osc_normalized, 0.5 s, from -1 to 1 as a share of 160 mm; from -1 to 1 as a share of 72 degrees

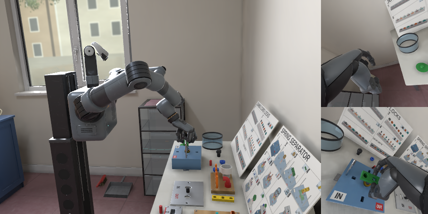R 519 -45 101, -1 0 -100, 95 -30 -1, 11, tips 17 25 108, 25 60 109, 6 45 65, -13 42 58. L 461 332 214, 1 1 -100, -96 -28 -1, 23, tips 18 -19 108, 26 -73 109, 6 -44 75, -13 -40 66. Base. Camera 479 -1294 573, -7 97 -22, 100 6 -5

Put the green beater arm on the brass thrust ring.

[0.020, -0.009, -0.032, 0.001, -0.029, -0.021, 0.84, 0.000, 0.000, 0.000, 0.000, 0.000, 0.000, 0.000, 0.000, 0.000, 0.000, 0.000, 0.000, 0.000, 0.000, 0.000, 0.000, 0.000, 0.000, 0.52, 0.000, 0.000, 0.000, 0.000, 0.000, 0.000, 0.000, 0.000, 0.000, 0.000, 0.000, 0.000, 0.000, 0.000, 0.000]
